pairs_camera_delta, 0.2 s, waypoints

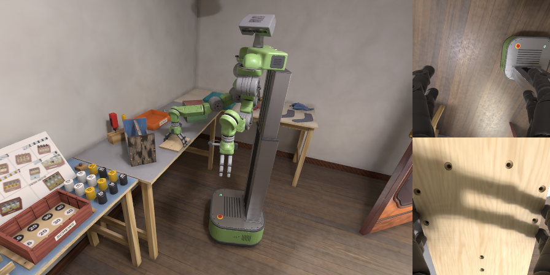R -237 42 1630, -5 88 47, 93 21 -29, 126, tips 19 -87 138, 18 85 139, -18 85 139, -18 -87 138. L 93 144 1062, -5 88 47, 8 -46 88, 126, tips 18 74 147, 18 -74 147, -18 -74 147, -18 74 147. Base. Camera 1620, 5 -88 -47

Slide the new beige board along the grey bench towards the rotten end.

R: position x=+13 y=+4 z=-3 rotation rx=-0.2 ry=+0.1 rz=-0.5 thumb thumb_x=+0 thumb_y=+34 thumb_z=+10 index index_x=+0 index_y=-52 index_z=+9 middle middle_x=+0 middle_y=-53 middle_z=+9 ring ring_x=+0 ring_y=+59 ring_z=+10 | L: position x=+0 y=-1 z=+1 rotation rx=+0.0 ry=+0.0 rz=+0.1 | base forward=+0 left=+0 turn_left=+0.0
